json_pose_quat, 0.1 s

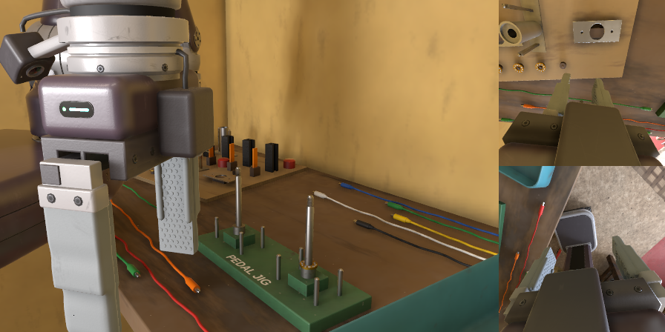R 330 -113 170, 0 0 -100, 0 -100 0, 94. L 64 543 106, 2 -1 -100, 77 -64 2, 38. Base. Camera 470 -338 304, -28 93 -25, 96 29 -1
{"right": {"position": [0.330, -0.113, 0.170], "rotation": [0.000, 1.000, 0.000, -0.001], "gripper": 0.094}, "left": {"position": [0.064, 0.543, 0.106], "rotation": [0.009, 0.905, 0.425, 0.007], "gripper": 0.038}, "base": [0.000, 0.000, 0.000]}

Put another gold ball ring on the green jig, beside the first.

{"right": {"position": [0.330, -0.112, 0.170]}, "left": {"position": [0.018, 0.566, 0.092], "rotation": [0.003, 0.905, 0.426, 0.004]}}
